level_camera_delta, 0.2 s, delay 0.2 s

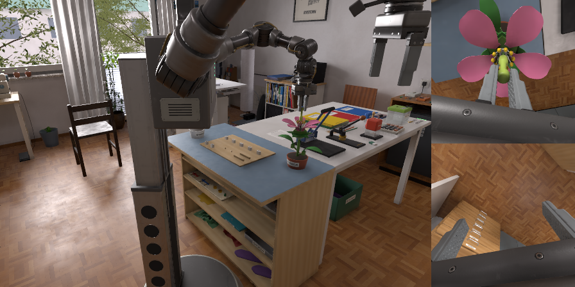R 368 91 593, 0 100 0, 5 0 100, 110. L 427 361 1330, 0 100 0, 99 0 13, 16. Base. Camera 681, -1 38 93, 100 2 0

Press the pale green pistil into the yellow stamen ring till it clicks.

R500500500 L501528496500500500484 B500500500
